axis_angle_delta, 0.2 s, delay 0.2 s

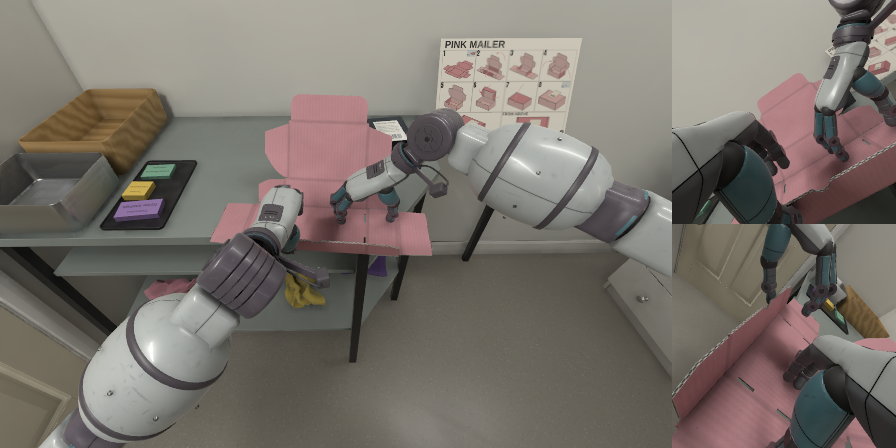R 743 -72 26, 18 -5 -98, 5 100 -4, 91, tips 21 3 153, 28 116 154, 6 113 155. L 663 88 76, 51 -2 -86, -86 3 -51, 54, tips 20 -18 153, 30 -92 155, 6 -93 154. Base. Head 0 46. Camera 227 0 528, 70 0 -72, 0 -100 0

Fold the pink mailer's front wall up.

right position: -0.1 0.0 -1.5; rotation: -0.99 0.13 0.02 2.9; gripper: 9.4; thumb: 0.0 0.0 0.0; index: 0.5 0.4 -0.1; middle: 0.0 0.0 0.0
left position: 5.2 -0.2 -1.0; rotation: 0.01 1.00 0.01 17.1; gripper: 3.3; thumb: 0.3 -1.3 -0.1; index: 0.0 0.0 0.0; middle: 0.0 0.0 0.0
base: 0.0 0.0 0.0
head: 0.1 -0.1
